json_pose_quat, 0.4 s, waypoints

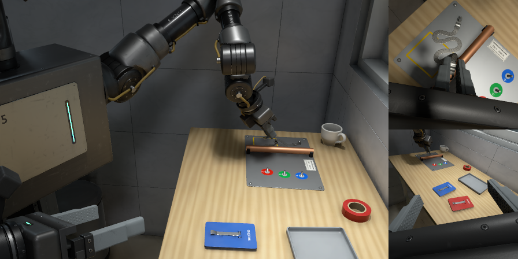R 436 -64 1033, 15 96 -23, 93 -6 36, 110. L 344 585 868, 25 51 -82, 90 -44 0, 11. Camera 772 -290 1376, -56 69 -46, 77 63 0
{"right": {"position": [0.436, -0.064, 1.033], "rotation": [0.307, -0.489, -0.613, -0.539], "gripper": 0.110}, "left": {"position": [0.344, 0.585, 0.868], "rotation": [0.158, -0.808, -0.506, -0.255], "gripper": 0.011}}

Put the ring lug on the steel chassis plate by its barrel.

{"right": {"position": [0.436, -0.063, 1.033], "rotation": [0.307, -0.489, -0.614, -0.539]}, "left": {"position": [0.318, 0.627, 0.850], "rotation": [0.123, -0.868, -0.394, -0.276], "gripper": 0.000}}
